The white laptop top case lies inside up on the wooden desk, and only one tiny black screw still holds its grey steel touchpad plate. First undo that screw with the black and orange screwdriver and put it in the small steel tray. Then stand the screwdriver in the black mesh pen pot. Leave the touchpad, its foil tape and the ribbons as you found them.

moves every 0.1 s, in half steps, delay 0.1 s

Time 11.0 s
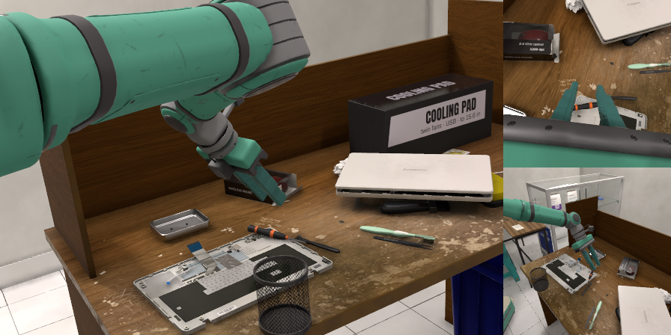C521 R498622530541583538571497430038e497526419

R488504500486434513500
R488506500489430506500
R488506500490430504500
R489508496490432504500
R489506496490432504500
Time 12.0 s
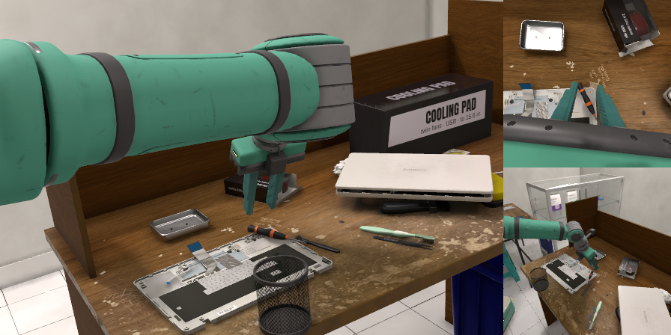C521 R491626528479590538589501546038e508537407

R493528497513438508500
R494522499509458505500
R498510498
hold
R498500500500498500500
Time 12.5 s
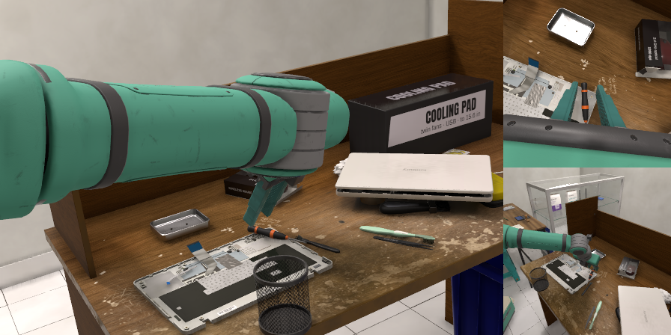C521 R490630528461586534566500575038e502547411

hold
hold
R499514496494500491494
R497528494487500486500
R496528499490500489500
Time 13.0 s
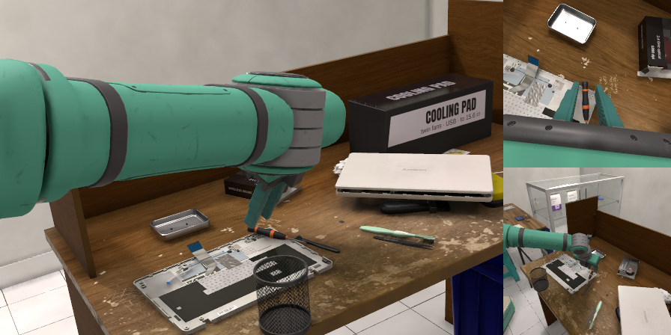C521 R489632527464588531565500576032e501547411

R500522500
R502516500
R498510500500500500495
hold
R500502500500500500495
